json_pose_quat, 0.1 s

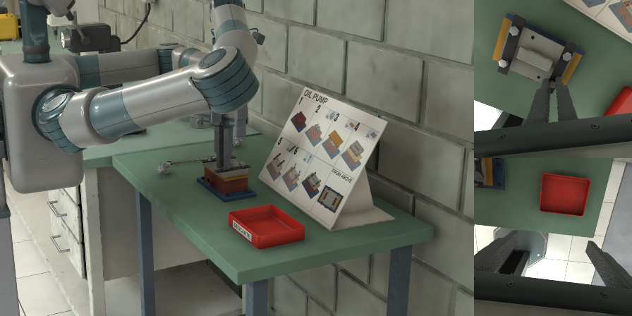R 428 -282 280, 0 0 -100, 0 -100 0, 128. L 524 -36 94, -1 0 -100, 57 -82 0, 12. Camera -258 -1834 756, 40 86 -31, 91 -42 0
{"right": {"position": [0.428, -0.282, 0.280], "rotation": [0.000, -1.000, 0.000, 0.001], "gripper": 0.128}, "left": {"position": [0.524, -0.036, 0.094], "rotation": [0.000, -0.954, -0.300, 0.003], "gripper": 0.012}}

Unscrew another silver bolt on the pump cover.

{"left": {"rotation": [0.000, -0.873, -0.488, 0.003], "gripper": 0.000}}
